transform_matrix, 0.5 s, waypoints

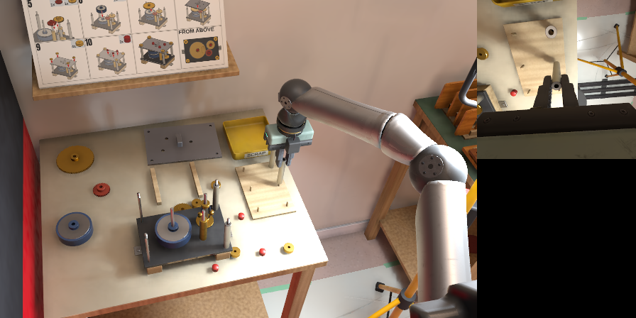R 682 57 110, 1 0 -100, 0 -100 0, 14. Base. Camera -133 447 1100, 63 -21 -74, -25 -97 6
matrix: 1.000 0.001 0.005 0.682 0.001 -1.000 0.002 0.057 0.005 -0.002 -1.000 0.110; gripper: 0.014
base: 0.000 0.000 0.000

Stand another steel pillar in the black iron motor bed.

matrix: 1.000 0.002 -0.001 0.576 0.002 -1.000 0.001 0.159 -0.001 -0.001 -1.000 0.209; gripper: 0.000
